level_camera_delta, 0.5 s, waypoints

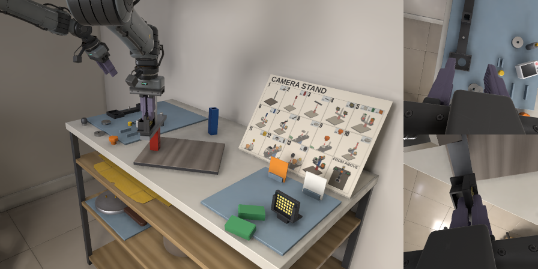R -153 339 927, 0 100 3, 99 1 -14, 9. L -374 295 1327, 38 85 37, 70 0 -72, 44. Base. Camera 511, 2 39 92, 100 -4 0

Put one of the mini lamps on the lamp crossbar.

R499510496507500498491 L500500500 B500500500
